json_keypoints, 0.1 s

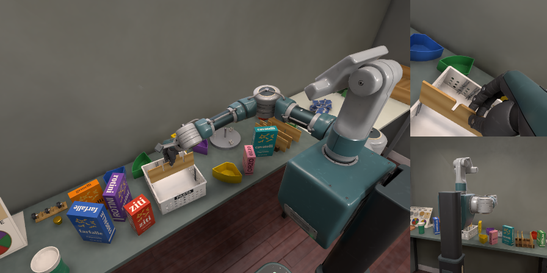R 546 227 189, 1 11 -99, 100 -4 1, 1, tips 15 38 124, 23 55 125, 6 54 125, -10 40 62, -22 40 56. Base. Camera -117 509 921, 63 -43 -65, -57 -82 -1
{"arm": {"points": [544.4, 213.5, 308.1, 535.3, 227.5, 188.8, 556.2, 226.8, 189.0], "thumb": [15.2, 38.2, 124.4], "index": [23.3, 54.6, 125.1], "middle": [6.5, 53.6, 125.1], "ring": [-10.0, 40.4, 62.0], "little": [-21.7, 40.1, 56.2]}, "base": [0.0, 0.0, 0.000]}

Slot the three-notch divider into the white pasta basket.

{"arm": {"points": [544.2, 213.7, 308.4, 535.5, 227.6, 189.1, 555.5, 226.9, 189.3], "thumb": [15.6, 42.6, 123.5], "index": [23.1, 53.2, 124.6], "middle": [6.2, 51.6, 123.9], "ring": [-10.1, 40.4, 61.9], "little": [-21.3, 39.7, 56.1]}, "base": [0.0, -0.1, 0.000]}
